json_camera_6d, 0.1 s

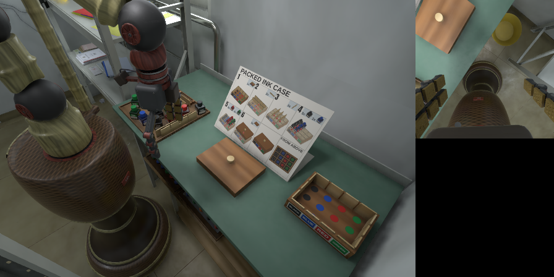R -111 -5 581, 2 70 72, -22 70 -68, 132. Base. Camera 715, -2 -70 -72
{"arm": {"position": [-0.111, -0.005, 0.581], "rotation": [0.976, 0.145, -0.163, -0.218, 0.701, -0.679], "gripper": 0.132}, "base": [0.000, 0.000, 0.000]}

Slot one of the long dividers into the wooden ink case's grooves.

{"arm": {"position": [-0.111, -0.004, 0.579], "rotation": [0.976, 0.146, -0.163, -0.218, 0.702, -0.678], "gripper": 0.132}, "base": [0.013, -0.012, 0.056]}
